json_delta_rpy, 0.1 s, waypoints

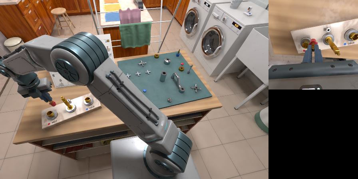R 404 498 150, 0 0 -100, 16 -99 0, 7. Base. Camera -4 136 682, 58 -11 -80, -19 -98 0

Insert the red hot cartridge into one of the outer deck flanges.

{"arm": {"position": {"x": -30.8, "y": 29.7, "z": -13.5}, "rotation": {"roll": 0.2, "pitch": 0.0, "yaw": 5.2}, "grip": 0.00}}
